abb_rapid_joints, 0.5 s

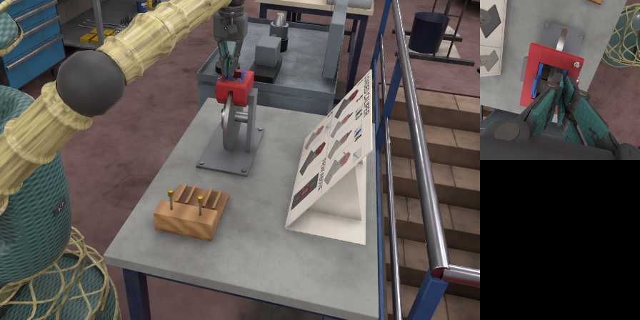R joints 135 -3 83 69 -46 -98 -14, 611 282 261, 1 0 -100, -100 7 -1, 5. Torso joints 268. Camera 812 -830 753, -11 81 -58, 98 17 5
MoveAbsJ [134.7,-2.9,83.4,68.6,-45.7,-98.4,-14.0], vmax, fine, tool0;
g_MoveTo 4.8;
Set_torso [267.7];

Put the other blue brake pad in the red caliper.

MoveAbsJ [134.7,-2.9,83.4,68.7,-45.7,-98.3,-14.0], vmax, fine, tool0;
g_MoveTo 21.7;
